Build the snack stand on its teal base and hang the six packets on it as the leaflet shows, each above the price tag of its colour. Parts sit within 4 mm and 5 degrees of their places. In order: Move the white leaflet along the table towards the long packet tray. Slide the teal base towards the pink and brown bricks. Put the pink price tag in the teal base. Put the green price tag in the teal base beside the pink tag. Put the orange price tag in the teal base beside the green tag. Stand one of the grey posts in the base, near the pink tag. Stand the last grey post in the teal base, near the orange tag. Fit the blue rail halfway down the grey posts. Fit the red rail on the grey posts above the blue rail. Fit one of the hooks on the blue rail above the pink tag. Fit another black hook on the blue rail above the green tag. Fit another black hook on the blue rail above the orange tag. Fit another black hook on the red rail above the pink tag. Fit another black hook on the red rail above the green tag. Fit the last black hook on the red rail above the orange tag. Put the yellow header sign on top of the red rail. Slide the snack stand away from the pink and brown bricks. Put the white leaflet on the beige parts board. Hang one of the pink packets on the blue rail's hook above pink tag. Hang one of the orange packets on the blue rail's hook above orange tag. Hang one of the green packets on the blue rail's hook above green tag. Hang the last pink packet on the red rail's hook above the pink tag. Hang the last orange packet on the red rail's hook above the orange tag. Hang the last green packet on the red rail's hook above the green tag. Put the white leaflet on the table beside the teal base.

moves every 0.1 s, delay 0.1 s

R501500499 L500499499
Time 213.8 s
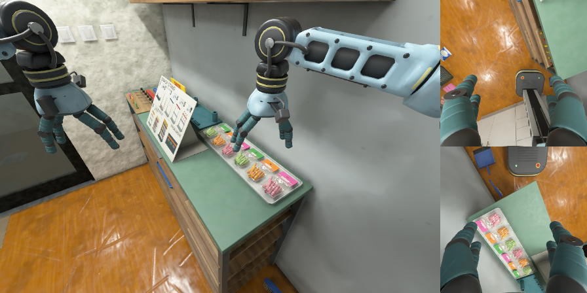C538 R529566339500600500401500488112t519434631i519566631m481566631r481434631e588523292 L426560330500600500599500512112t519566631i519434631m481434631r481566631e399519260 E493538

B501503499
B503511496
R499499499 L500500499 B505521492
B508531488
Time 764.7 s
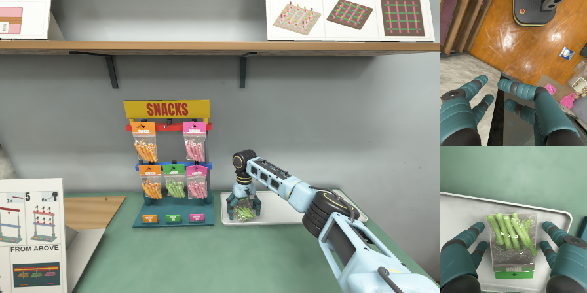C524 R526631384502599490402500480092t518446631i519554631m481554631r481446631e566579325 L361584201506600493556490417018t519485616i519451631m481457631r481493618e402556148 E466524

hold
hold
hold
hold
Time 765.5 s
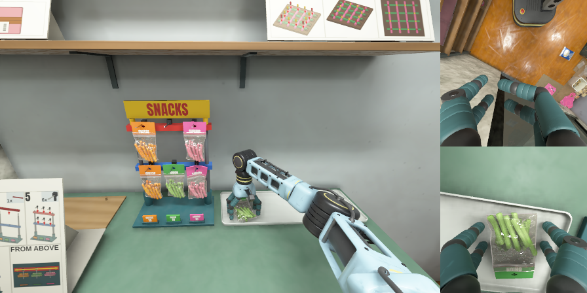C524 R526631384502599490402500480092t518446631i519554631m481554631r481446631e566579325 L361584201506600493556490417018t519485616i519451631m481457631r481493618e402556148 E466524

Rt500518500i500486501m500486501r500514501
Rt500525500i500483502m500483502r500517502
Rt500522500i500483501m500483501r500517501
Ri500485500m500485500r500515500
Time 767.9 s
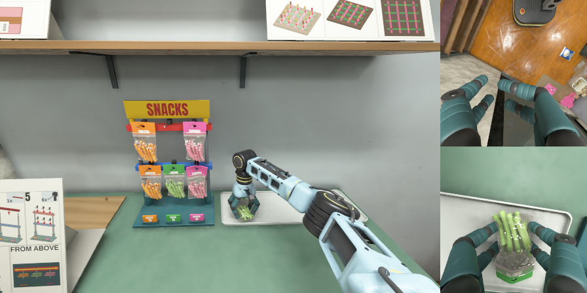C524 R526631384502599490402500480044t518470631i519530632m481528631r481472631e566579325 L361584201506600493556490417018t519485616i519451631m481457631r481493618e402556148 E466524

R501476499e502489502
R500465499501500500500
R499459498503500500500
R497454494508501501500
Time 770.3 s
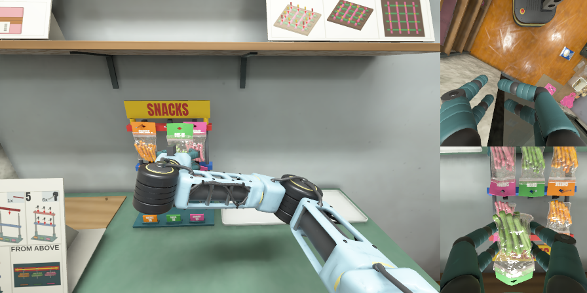C524 R472559362496524597400500496044t518470631i519530632m481528631r481472631e547569329 L362585201506600493556490417018t519485616i519451631m481457631r481493618e403556148 E466524

R468498508503499500500
R482500506
hold
hold
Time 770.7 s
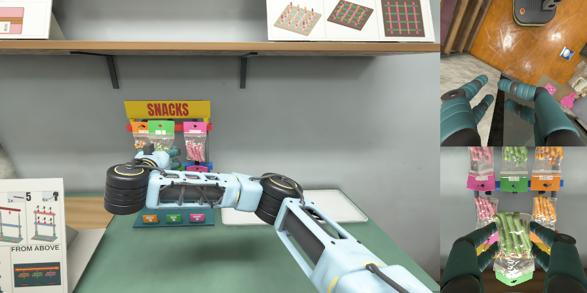C524 R461558364496520598400500496044t518470631i519530632m481528631r481472631e536567328 L362585201506600493556490417018t519485616i519451631m481457631r481493618e403556148 E466524

hold
hold
hold
R501500500
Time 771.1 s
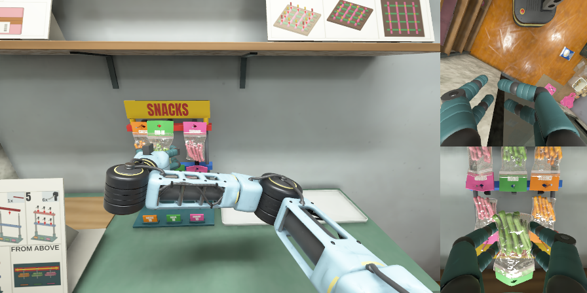C524 R461558364496520598400500496044t518470631i519530632m481528631r481472631e535567328 L362585201506600493556490417018t519485616i519451631m481457631r481493618e403556148 E466524

hold
hold
hold
hold
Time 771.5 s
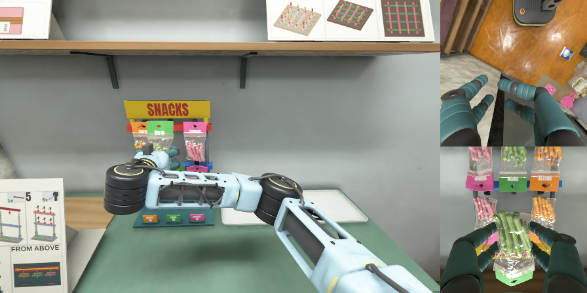C524 R461558364496520598400500496044t518470631i519530632m481528631r481472631e535567328 L362585201506600493556490417018t519485616i519451631m481457631r481493618e403556148 E466524

R502500500
hold
hold
R502499500
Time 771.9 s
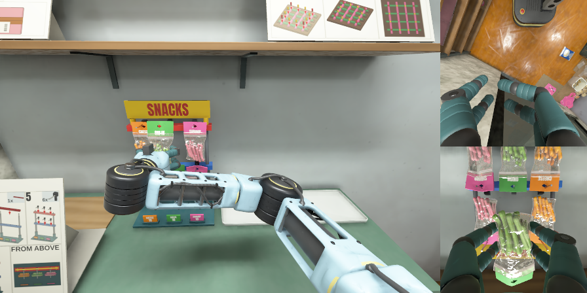C524 R461559364496520598400500496044t518470631i519530632m481528631r481472631e535567328 L362585201506600493556490417018t519485616i519451631m481457631r481493618e403556148 E466524

hold
hold
hold
hold
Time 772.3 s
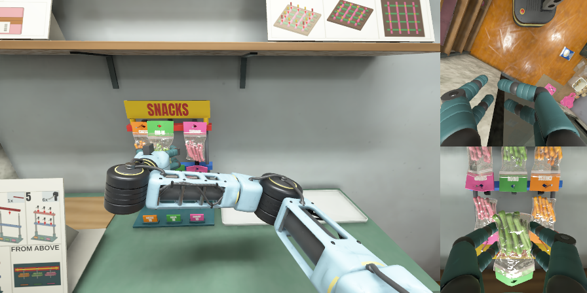C524 R461558364496520598400500496044t518470631i519530632m481528631r481472631e535567328 L362585201506600493556490417018t519485616i519451631m481457631r481493618e403556148 E466524

R502502506
R502505513
R502507518
R502507519
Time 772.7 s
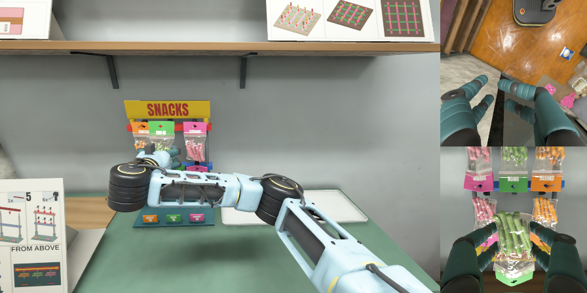C524 R461560367496520598400500496044t518470631i519530632m481528631r481472631e536568328 L362585201506600493556490417018t519485616i519451631m481457631r481493618e403556148 E466524

R502507518
R502506516
R502504513
R502503509
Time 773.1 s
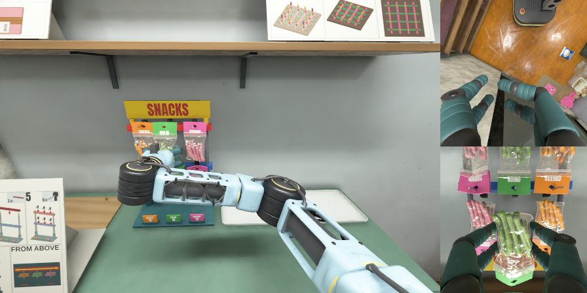C524 R461562374496520598400500496044t518470631i519530632m481528631r481472631e537569328 L362585201506600493556490417018t519485616i519451631m481457631r481493618e403556148 E466524

R501502507499500500500
R500502507
R499502508
R498503511
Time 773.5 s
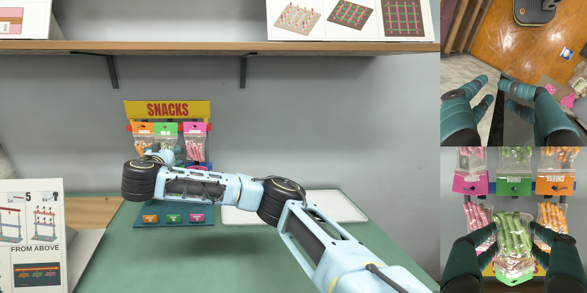C524 R461563377496521598400500496044t518470631i519530632m481528631r481472631e538569328 L362585201506600493556490417018t519485616i519451631m481457631r481493618e403556148 E466524

R499504512502500500500
R500505513503500500500
R501505513503499500500
R502505514503499501500
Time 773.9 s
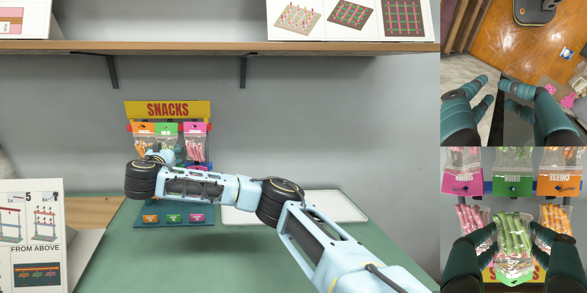C524 R460565382496519598400500496044t518470631i519530632m481528631r481472631e537570328 L362585201506600493556490417018t519485616i519451631m481457631r481493618e403556148 E466524

R501503514
R501502515502500501500
R501501515502500500500
R501501515502500500500
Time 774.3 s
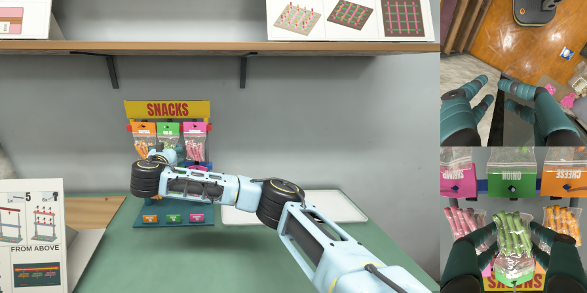C524 R459566387496516599400500496044t518470631i519530632m481528631r481472631e537570328 L362585201506600493556490417018t519485616i519451631m481457631r481493618e403556148 E466524

R501500515502500500500
R501500513
R501500509
hold
